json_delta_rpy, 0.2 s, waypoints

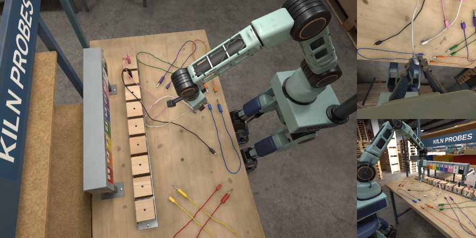R 472 0 170, -32 -17 -93, 46 -89 1, 16. Base. Camera 664 421 1008, -10 -40 -91, -99 16 4

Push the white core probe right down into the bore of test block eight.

{"arm": {"position": {"x": 32.6, "y": -15.6, "z": 57.0}, "rotation": {"roll": 7.7, "pitch": -14.2, "yaw": -7.0}, "grip": 0.00}, "base": {"forward": 0.3, "left": -0.5, "turn_left": 0.0}}
